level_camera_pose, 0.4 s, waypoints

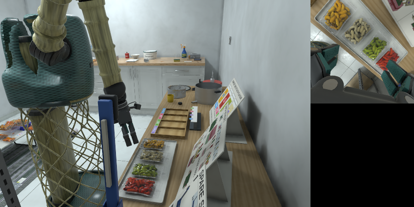R -122 449 779, 22 98 -1, 22 -6 -97, 112. Camera 599, -1 35 94, 100 4 0
R469612445522598499522494403112

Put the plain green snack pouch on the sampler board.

R479622433556581483489487401112
